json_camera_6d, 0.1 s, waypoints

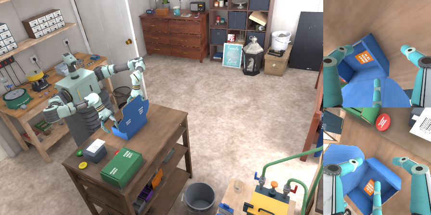R -335 139 1697, 52 81 27, -65 16 75, 75, tips 0 -45 146, 39 23 147, -40 23 147. L -191 -8 1894, -1 90 43, 59 -34 73, 114, tips 0 65 147, 56 -32 146, -56 -32 147. Base. Camera 2053, -13 -79 -60
{"right": {"position": [-0.335, 0.139, 1.697], "rotation": [-0.562, 0.562, -0.607, -0.647, 0.159, 0.746], "gripper": 0.075, "thumb": [0.000, -0.045, 0.146], "index": [0.039, 0.023, 0.147], "middle": [-0.040, 0.023, 0.147]}, "left": {"position": [-0.191, -0.008, 1.894], "rotation": [-0.804, -0.260, 0.534, 0.594, -0.342, 0.728], "gripper": 0.114, "thumb": [0.000, 0.065, 0.147], "index": [0.056, -0.032, 0.146], "middle": [-0.056, -0.032, 0.147]}, "base": [0.000, 0.000, 0.000]}

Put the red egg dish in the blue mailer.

{"right": {"position": [-0.368, 0.171, 1.661], "rotation": [-0.563, 0.559, -0.609, -0.649, 0.156, 0.744], "gripper": 0.074, "thumb": [0.000, -0.045, 0.147], "index": [0.039, 0.023, 0.147], "middle": [-0.039, 0.023, 0.147]}, "left": {"position": [-0.191, -0.008, 1.895], "rotation": [-0.806, -0.260, 0.531, 0.592, -0.350, 0.726], "gripper": 0.114, "thumb": [0.000, 0.066, 0.147], "index": [0.056, -0.032, 0.147], "middle": [-0.055, -0.032, 0.147]}, "base": [0.000, 0.000, -0.001]}
